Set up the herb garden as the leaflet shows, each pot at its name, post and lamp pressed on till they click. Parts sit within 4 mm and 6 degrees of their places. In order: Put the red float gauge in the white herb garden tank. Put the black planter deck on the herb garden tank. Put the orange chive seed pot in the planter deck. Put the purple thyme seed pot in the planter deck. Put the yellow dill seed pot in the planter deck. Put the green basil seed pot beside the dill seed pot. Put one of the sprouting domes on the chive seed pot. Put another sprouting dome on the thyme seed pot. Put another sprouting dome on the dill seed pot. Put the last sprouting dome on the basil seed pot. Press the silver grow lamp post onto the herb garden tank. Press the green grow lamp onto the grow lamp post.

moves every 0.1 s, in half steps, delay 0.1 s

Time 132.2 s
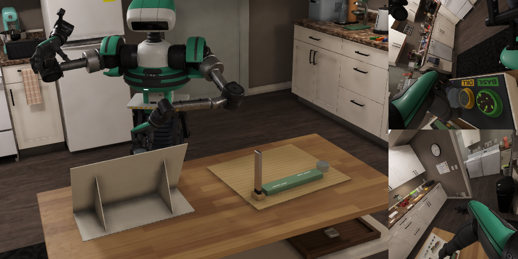C523 R365608675542553426412502452096t515488623i521606624m504606625r487607622l472604602e323644771 L436711692480593470585501447033t514488625i515425625m506455563r490457556l478459551e527669734

L495528496
L497524495
L495518496
hold
hold
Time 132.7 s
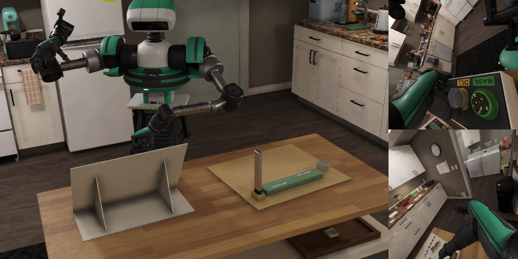C523 R365608675542553426412502452096t515488623i521606624m504606625r487607622l472604602e323644771 L436715692480593470585501447033t514488625i515425625m506455563r490457556l478459551e527671734

hold
L498506496t501495500i501505500
Lt500499500i500501500
Lt500501500i500499500
L495502496t500502500i500498500
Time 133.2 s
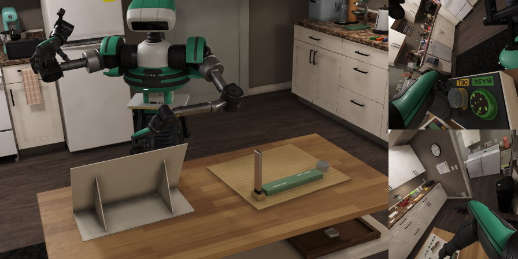C523 R365608675542553426412502452096t515488623i521606624m504606625r487607622l472604602e323644771 L436716692480593470585501447034t514489625i515424626m506455563r490457556l478459551e527671734

Lt500502500i500498500
Lt500503500i500498500
Lt500506500i500491500m500501504r500501504l500500502
Lt500503500m500502507l500501503
Lt501501500m500502508r500502507l501502506
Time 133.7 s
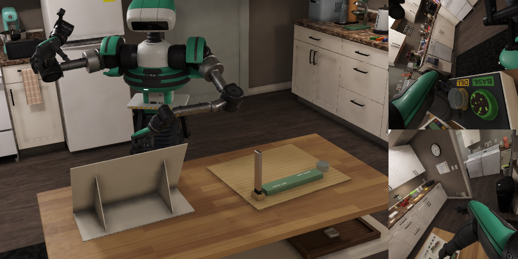C523 R365608675542553426412502452096t515488623i521606624m504606625r487607622l472604602e323644771 L436716692480593470585501447042t514494625i515417626m506456565r490458558l478459552e527671734

L497490495t501502500i500495500m500500506
L498466496t501507500i500492500m500499504r500499503l500500503
L512452492500496500500m500499503r500500502l500500502e556470520
L535454490500492500500r500500502l500500502e575466531
L556470486500482500500
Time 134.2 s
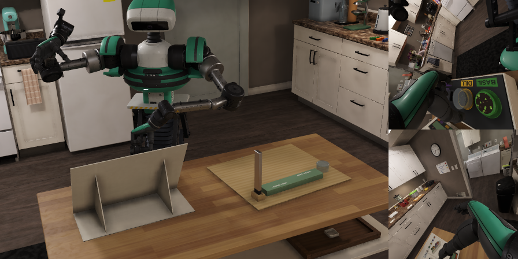C523 R365608675542553426412502452096t515488623i521606624m504606625r487607622l472604602e323644771 L438708692480593470586501448054t515500625i515406626m506456574r490459564l479460558e530667734

L564488485500470500500r500501501
L572502485500462500500r500501501
L582506482498460499500
L592508480500460497500
L595508480500458497500
